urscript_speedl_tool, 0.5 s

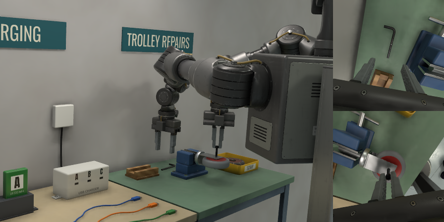R 205 357 1631, 0 100 0, 100 0 -9, 12. L 17 415 1768, 0 100 0, 79 0 -61, 60. Base. Camera 1352, 1 15 99, 100 -6 0

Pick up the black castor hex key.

speedl(in_tool([-0.001, 0.000, 0.026, 0.00, 0.00, 0.00]), a=5) # right
rq_move(255) # right
speedl(in_tool([0.000, 0.000, 0.000, 0.00, 0.00, 0.00]), a=5) # left
rq_move(115) # left
set_base([0.000, 0.000, 0.000])
